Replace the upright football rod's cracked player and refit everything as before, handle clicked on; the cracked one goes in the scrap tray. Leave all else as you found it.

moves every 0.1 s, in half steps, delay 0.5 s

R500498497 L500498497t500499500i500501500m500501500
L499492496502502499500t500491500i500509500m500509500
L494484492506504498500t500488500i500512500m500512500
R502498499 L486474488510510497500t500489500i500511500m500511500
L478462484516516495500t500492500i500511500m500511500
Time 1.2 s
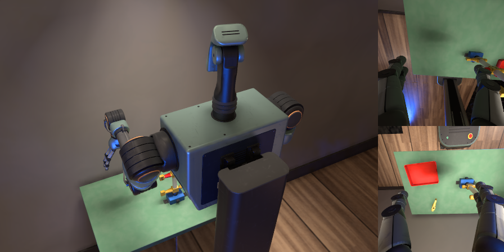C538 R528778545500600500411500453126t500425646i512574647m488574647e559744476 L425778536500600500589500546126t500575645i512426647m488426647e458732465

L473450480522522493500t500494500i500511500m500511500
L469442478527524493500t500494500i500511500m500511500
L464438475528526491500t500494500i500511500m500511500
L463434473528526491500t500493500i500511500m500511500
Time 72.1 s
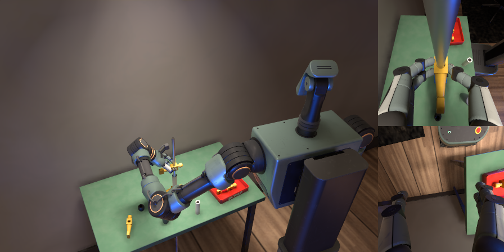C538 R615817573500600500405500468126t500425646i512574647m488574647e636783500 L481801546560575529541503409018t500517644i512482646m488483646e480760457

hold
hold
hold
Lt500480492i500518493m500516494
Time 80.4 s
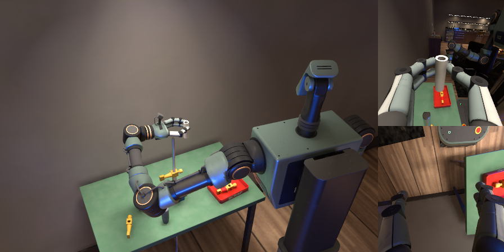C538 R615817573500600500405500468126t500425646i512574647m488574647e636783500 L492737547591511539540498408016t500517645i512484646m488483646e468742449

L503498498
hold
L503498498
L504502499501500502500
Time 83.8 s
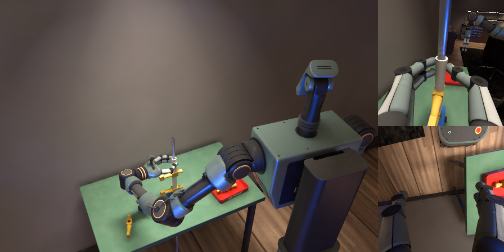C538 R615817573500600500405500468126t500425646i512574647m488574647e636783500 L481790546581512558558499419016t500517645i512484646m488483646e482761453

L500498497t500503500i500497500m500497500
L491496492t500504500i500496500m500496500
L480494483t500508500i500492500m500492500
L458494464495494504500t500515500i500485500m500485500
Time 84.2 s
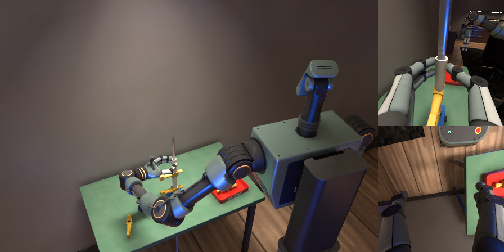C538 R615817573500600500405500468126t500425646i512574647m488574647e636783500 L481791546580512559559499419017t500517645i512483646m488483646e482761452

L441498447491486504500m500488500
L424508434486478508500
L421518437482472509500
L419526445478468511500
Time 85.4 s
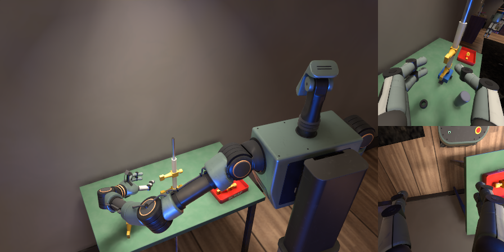C538 R615817573500600500405500468126t500425646i512574647m488574647e636783501 L447801525552538577585490448052t500535645i512465647m488466646e472743435

L474572452478470511500
L483578440478468511500
L492578432478470511500
L500574430480472510500
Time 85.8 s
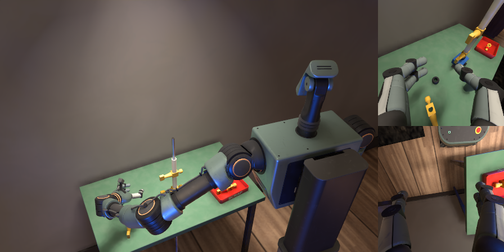C538 R615817573500600500405500468126t500425646i512574647m488574647e636783501 L435813519530553579595491470052t500535645i512465647m488466646e472741432

L505562436482474509500
L508544457486480508500
L507520480491488504500
hold
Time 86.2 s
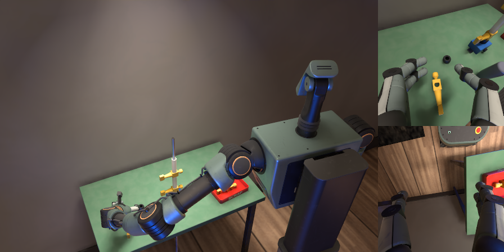C538 R615817573500600500405500468126t500425646i512574647m488574647e636783501 L430830507509567574600495493052t500535645i512465647m488466646e475742426

hold
hold
L500498497
L502498499t500496500i500504500m500504500
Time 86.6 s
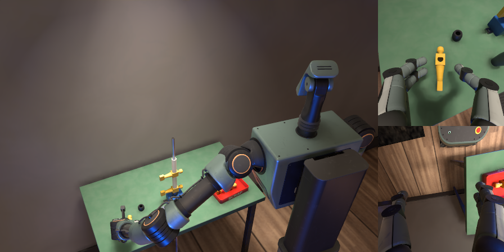C538 R615817573500600500405500468126t500425646i512574647m488574647e636783501 L431840497495574567600500508052t500535645i512465647m488466646e478742421

L501506504t500495500i500505500m500505500
L500518513i500505500
L498530524t500495500i500505500m500505500
L497536530t500495500i500505500m500504500
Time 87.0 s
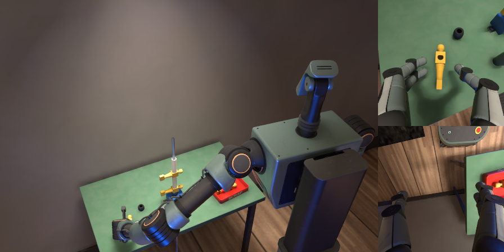C538 R615817573500600500405500468126t500425646i512574647m488574647e636783501 L431840497495574567600500508052t500535645i512465647m488466646e478742421

L500532527t500495500i500505500m500504500
L502522519t500495500i500505500m500504500
L503510510t500496500i500505500m500504500
Lt500496500i500505500m500504500
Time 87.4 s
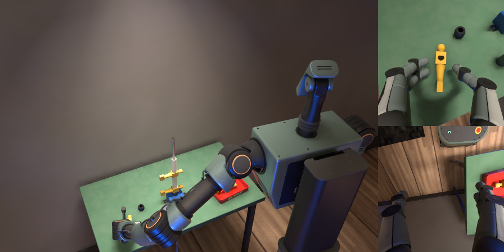C538 R615817573500600500405500468126t500425646i512574647m488574647e636783501 L430844500495574567600500508042t500530645i512471647m488471646e481748424

Lt500496500i500505500m500504500
Lt500496500i500505500m500504500
Lt500496500i500505500m500504500
Lt500501500i500501500m500504500
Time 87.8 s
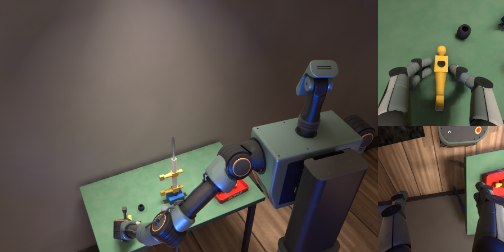C538 R615817573500600500405500468126t500425646i512574647m488574647e636783501 L430850504495574567600500508031t500524645i512477647m488476646e484756430

Lt500501500m500504500
Lm500505500
hold
Lt500493498i500507498m500505499
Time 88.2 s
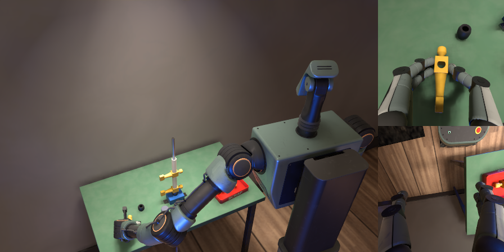C538 R615817573500600500405500468126t500425646i512574647m488574647e636783501 L430850504495574567600500508023t500520645i512481647m488479646e484756430

L502496499t500477490i500518493m500516494
L500486500t500465480i500528487m500526487
L501470502t500469483i500525488m500524488
L506446511500508500500t500474487i500523490m500521491
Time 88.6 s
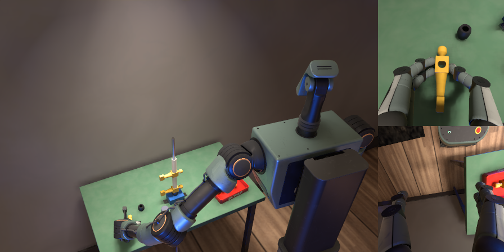C538 R615817573500600500405500468126t500425646i512574647m488574647e636783501 L430850504495574567600500508023t500522646i512481647m488482647e484756430

L512428523500518500500
L515416546500526500500
L516414565500532500500
L512414573500536500500
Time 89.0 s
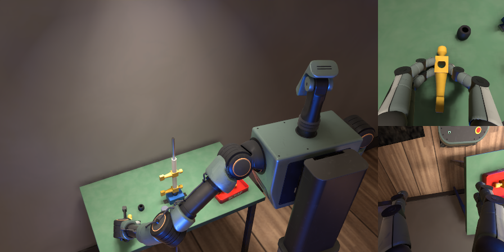C538 R615817573500600500405500468126t500425646i512574647m488574647e636783501 L429848505495574567600500508018t500518644i512483646m488483646e483755430

L507414570500534500500
L502408566500532500500
L500406560500532500500
L500400557500532500500
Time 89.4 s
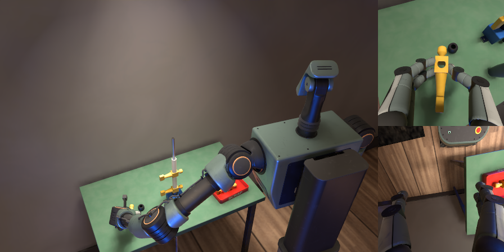C538 R615817573500600500405500468126t500425646i512574647m488574647e636783501 L432832514506575566600500491018t500518644i512483646m488483646e475743428

L503400550500530500500
L507398547500530500500
L511398542502528499500
L519396536502528499500
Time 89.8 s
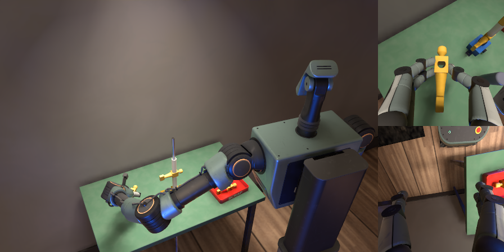C538 R615817573500600500405500468126t500425646i512574647m488574647e636783501 L433813528522575563595500468018t500518644i512483646m488483646e470740436

L528396531500528500500
L539396526500528500500
L548402521500526500500t500473486i500524489m500523489
L558404517500524500500t500469483i500527486m500526487
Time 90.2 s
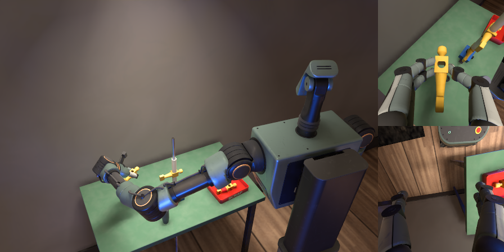C538 R615817573500600500405500468126t500425646i512574647m488574647e636783500 L434793538535575557585500448018t500518644i512483646m488483646e467739446

L568410514500524500500t500466480i500530484m500528485
L579418509502524499500t500465479i500531484m500530484
L588426507502522499500
L592438504499520498500
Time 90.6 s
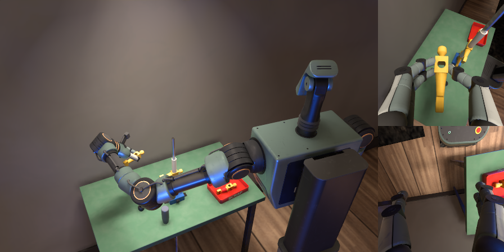C538 R615817573500600500405500468126t500425646i512574647m488574647e636783500 L441772544545575549574500432018t500518644i512483646m488483646e465737454

L597448500499520498500t500467481i500529486m500528486
L596462499500520500500t500472486i500525489m500523489
L588470497502518499500t500475488i500523490m500521490
L563484498500514497500
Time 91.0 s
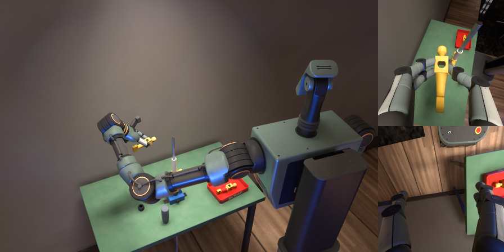C538 R615817573500600500405500468126t500425646i512574647m488574647e636783500 L454757546552575542563500422017t500518644i512483646m488484646e464735456

L536494498499510498500t500473486i500524489m500523489
L516498498500506500500t500475488i500523490m500521490
hold
hold
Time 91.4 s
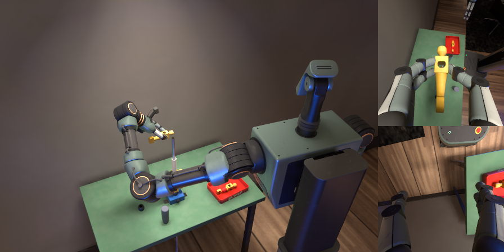C538 R615817573500600500405500468126t500425646i512574647m488574647e636783500 L476747546557575533550500413018t500518644i512483646m488484646e464736458

hold
L502500499503502500500
L504504499505504504500
L504506499506504505500
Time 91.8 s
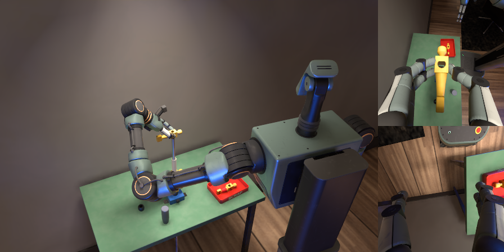C538 R615817573500600500405500468126t500425646i512574647m488574647e636783500 L480746546559575530546499411018t500518644i512483646m488484646e465738460

L503508498
L503508498
L503510498
L502508499
hold
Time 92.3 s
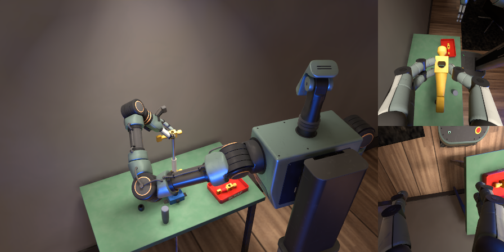C538 R615817573500600500405500468126t500425646i512574647m488574647e636783500 L480747546559575530544502410018t500518644i512483646m488484646e465738459

hold
hold
L503510498
L503526498
